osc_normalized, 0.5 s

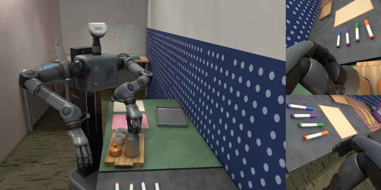R 564 -477 130, 0 1 -100, 97 -23 0, 96, tips 17 -13 122, 29 106 123, 6 107 125, -18 107 121. L 605 -193 183, -1 0 -100, -96 28 1, 41, tips 17 -16 123, 26 -74 125, 6 -73 125, -14 -43 56. Base. Camera 1383 -973 736, -64 70 -31, 74 68 2

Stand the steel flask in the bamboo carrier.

[0.000, 0.000, 0.000, 0.000, 0.000, 0.000, -1.00, 0.000, 0.000, 0.000, 0.000, 0.000, 0.000, 0.000, 0.000, 0.000, 0.000, 0.000, 0.000, -0.001, 0.004, -0.007, 0.000, 0.000, 0.000, 0.10, -0.025, 0.251, 0.081, 0.012, -0.140, 0.037, 0.000, -0.133, 0.046, 0.000, 0.000, 0.000, 0.000, 0.000, 0.000]
